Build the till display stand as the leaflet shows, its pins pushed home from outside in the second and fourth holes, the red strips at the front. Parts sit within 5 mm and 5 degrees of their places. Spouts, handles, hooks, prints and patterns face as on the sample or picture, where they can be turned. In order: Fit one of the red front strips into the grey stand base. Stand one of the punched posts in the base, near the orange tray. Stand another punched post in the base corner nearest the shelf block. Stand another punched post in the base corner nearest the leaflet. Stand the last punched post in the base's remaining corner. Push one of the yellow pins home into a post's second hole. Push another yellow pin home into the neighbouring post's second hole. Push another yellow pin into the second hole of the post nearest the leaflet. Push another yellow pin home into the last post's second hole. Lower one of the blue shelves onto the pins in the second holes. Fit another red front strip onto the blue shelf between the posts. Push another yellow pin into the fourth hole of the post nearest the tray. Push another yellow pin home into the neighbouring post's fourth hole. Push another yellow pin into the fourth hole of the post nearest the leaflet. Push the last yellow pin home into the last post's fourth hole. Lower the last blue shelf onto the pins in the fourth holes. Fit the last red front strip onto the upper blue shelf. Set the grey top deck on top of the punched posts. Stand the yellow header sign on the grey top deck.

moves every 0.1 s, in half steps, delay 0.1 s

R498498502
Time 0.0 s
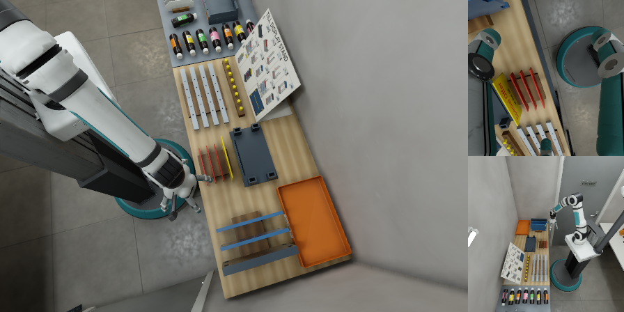C571 R464682285500600500442500582158t500410647i585472647m553573647r447573647l415472647e411543326

Ri502499499l498499499
Ri510497495l490497495
Ri519494489l481494489
Ri518494489l482494489
Ri516495489l484495489
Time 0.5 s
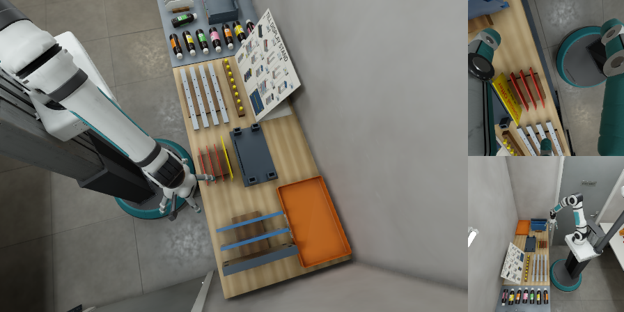C571 R464681285500600500442500582158t500410647i598468640m553573647r447573647l402468640e411543326

Ri512496491l488496491
hold
hold
R500500500500502500500
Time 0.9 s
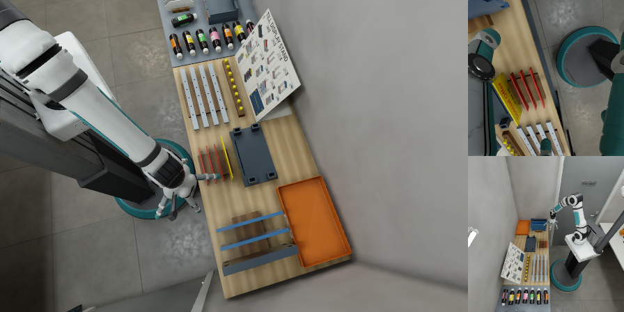C571 R464681285500600500442500582158t500410647i612463630m553573647r447573647l388463630e411543326

R501508506500508500500t500504500m498497500r502497500
R502514512500516500500t500507500m496494500r504494500
R502520516500522500500t500510500m494492500r506492500
R503524518500524500500t500510500m494492500r506492500
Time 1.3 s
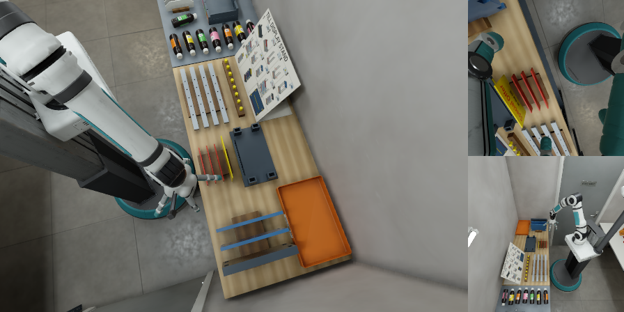C571 R465684286500600500449500586152t500416647i613463629m549568647r451568647l387463629e412543326

R503524518500526500500t500509500m494492500r506492500
R503524518500526500500t500507500m494492500r506492500
R503524518500526500500t500505500m494491500r506491500
R503524520500526500500t500505500m494491500r506491500
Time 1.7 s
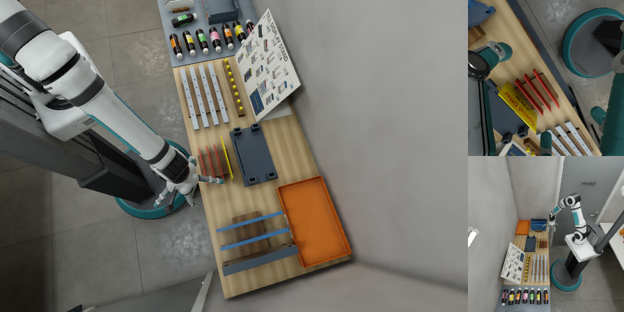C571 R466689290500600500467500594128t500427647i613463629m542558647r458558647l387463629e415545325

R503524520500526500500t500506500m494491500r506491500
R503524518500526500500t500507500m493491500r507491500
R503524518500526500500t500508500m493491500r507491500
R503524518500524500500t500508500m493491500r507491500
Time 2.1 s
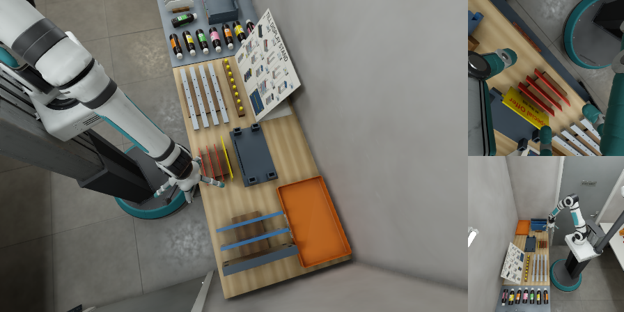C571 R467695294499600500487500599105t500435647i613463629m534547647r466547647l387463629e419548325

R503524518500524500500t500508500m493491500r507491500
R503522518500526500500t500508500m493491500r507491500
R503524518500526500500t500509500m493490500r507490500
R503524518500526500500t500510500m493490500r507490500
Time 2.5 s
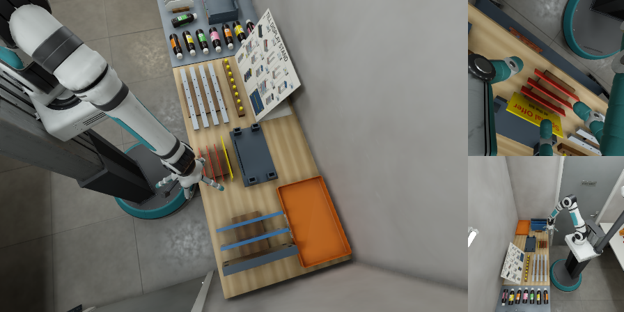C571 R467700297499600501506499600080t500445647i613463629m526536647r474536647l387463629e423550324

R503524518500526500500t500510500m493490500r507490500
R503524518500526500500t500511499m493491499r507491499
R503524518500526500500t500511499m493491499r507491499
R503524518498526500500t500511500m493491500r507491500
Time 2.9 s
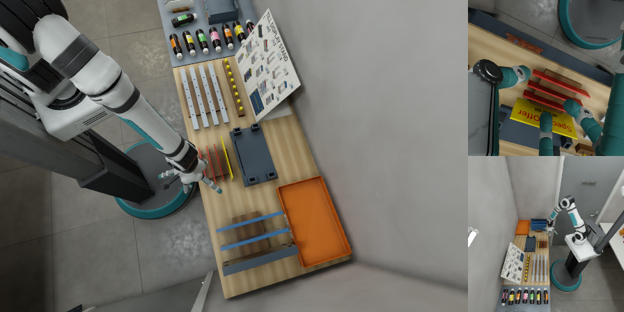C571 R468706301499600501526500597053t500458647i613463629m518525647r482525647l387463629e427553324

R503522518498526500500t500511500m494491500r506491500
R503522518500526498500t500511500m497496500r503496500
R503524518500526498500t500511500m498496500r502496500
R501524518500526500500t500511500m499498500r501498500
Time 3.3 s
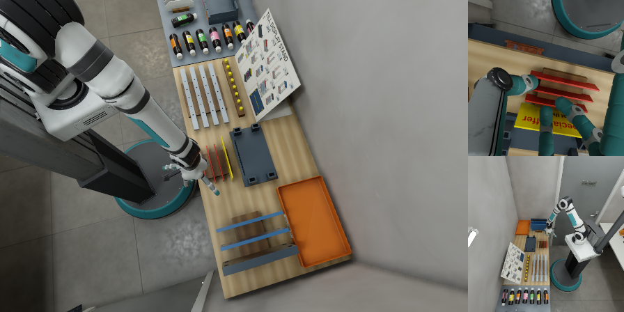C571 R469711305499600500544500590030t500472647i613463629m512517647r488517647l387463629e431556325

R503524518500524500500t500502498i499500500m497496498r503496498l501500500
R503524518500524500500t500509494i497501503m493491494r507491494l503501503
R501524518500526500500t500502500i501500500m499500500r501500500l499500500
R501524518500526498500t500502500i500501500m499499499r501499499l500501500
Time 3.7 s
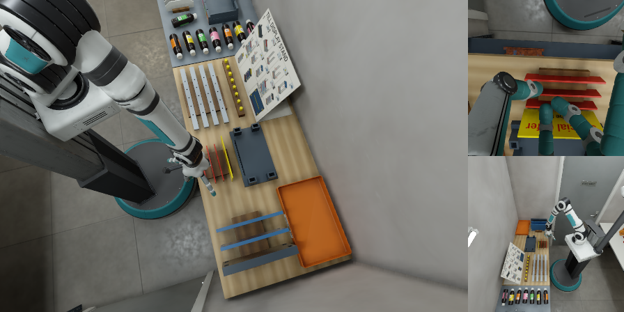C571 R470717309499600500561501580013t500482643i612464630m508510644r492510644l388464630e435560325

R501524518500526498500t500507497i498501502m496495497r504495497l502501502
R501522518500526500500t500516490i495502505m492488491r508488491l505502505
R503522518500526500500t500512494i494502505m494491494r506491494l506502505
R503524518500526500500t500504498i493502505m496496497r504496497l507502505
